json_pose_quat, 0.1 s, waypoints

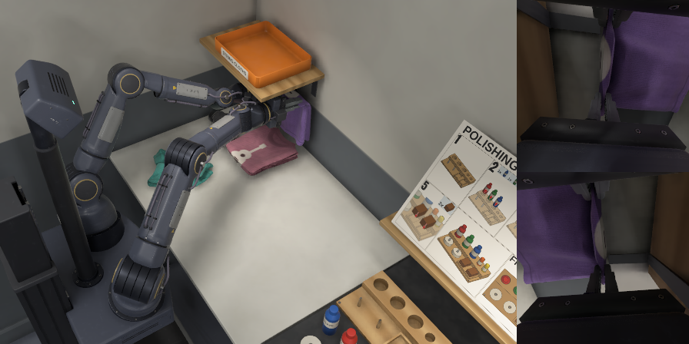R 775 82 244, 99 0 -12, 12 0 99, 6. L 776 205 243, 99 0 -12, -12 0 -99, 7. Base. Camera -161 -1042 1404, 40 57 -72, 83 -55 3
{"right": {"position": [0.775, 0.082, 0.244], "rotation": [0.468, 0.529, 0.529, 0.470], "gripper": 0.006}, "left": {"position": [0.776, 0.205, 0.243], "rotation": [0.469, -0.528, 0.531, -0.469], "gripper": 0.007}, "base": [0.000, 0.000, 0.000]}

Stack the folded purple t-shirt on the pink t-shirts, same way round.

{"right": {"position": [0.771, 0.082, 0.234], "rotation": [0.468, 0.529, 0.530, 0.468], "gripper": 0.005}, "left": {"position": [0.772, 0.204, 0.232], "rotation": [0.470, -0.527, 0.531, -0.469], "gripper": 0.003}}
